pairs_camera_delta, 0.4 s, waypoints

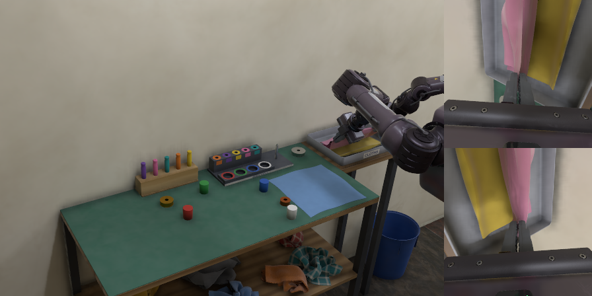R 634 -82 2188, -34 42 84, -38 -88 29, 3. L 454 -36 2090, -34 42 84, 39 88 -28, 2. Base. Camera 1038, 4 -87 -49

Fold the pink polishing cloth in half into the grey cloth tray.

R: position x=+4 y=+10 z=-2 rotation rx=+0.1 ry=+0.0 rz=+0.0 grip=-2 | L: position x=+4 y=+10 z=-3 rotation rx=+0.0 ry=-0.1 rz=+0.0 grip=-1 | base forward=+0 left=+0 turn_left=+0.0
